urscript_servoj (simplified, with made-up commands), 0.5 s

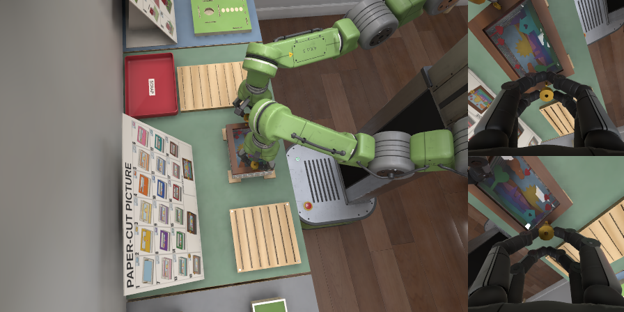R joints -17 -20 77 40 139 120 -163, 474 -81 120, 0 0 -100, 75 -67 0, 19, tips 18 -17 146, 18 18 146, -18 6 145, -18 -4 146. L joints -18 -1 33 77 126 140 115, 479 68 109, 0 1 -100, -87 50 0, 0, tips 18 6 145, 18 -5 145, -18 -16 146, -18 19 146. Torso joints 803. Base. Camera 624 349 941, -9 -34 -94, -99 13 5
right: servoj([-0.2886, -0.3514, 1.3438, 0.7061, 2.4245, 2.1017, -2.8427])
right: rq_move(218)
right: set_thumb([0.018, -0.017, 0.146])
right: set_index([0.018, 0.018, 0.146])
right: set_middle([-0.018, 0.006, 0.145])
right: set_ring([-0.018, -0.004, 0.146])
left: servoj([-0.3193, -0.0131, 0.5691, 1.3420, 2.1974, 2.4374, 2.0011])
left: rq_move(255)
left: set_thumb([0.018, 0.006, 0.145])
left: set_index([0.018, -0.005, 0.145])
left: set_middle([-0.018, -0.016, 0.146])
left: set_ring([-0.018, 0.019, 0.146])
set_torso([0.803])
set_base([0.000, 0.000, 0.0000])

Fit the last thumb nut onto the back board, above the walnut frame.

right: servoj([-0.2857, -0.3342, 1.2549, 0.7200, 2.4835, 2.0014, -2.7890])
right: rq_move(248)
right: set_thumb([0.019, -0.003, 0.141])
right: set_index([0.019, -0.002, 0.138])
right: set_middle([-0.018, -0.013, 0.136])
right: set_ring([-0.018, 0.014, 0.135])
left: servoj([-0.3197, 0.0077, 0.5035, 1.3406, 2.2606, 2.3488, 2.0651])
left: set_thumb([0.018, -0.006, 0.139])
left: set_index([0.018, 0.013, 0.136])
left: set_middle([-0.018, 0.004, 0.137])
left: set_ring([-0.018, -0.001, 0.138])
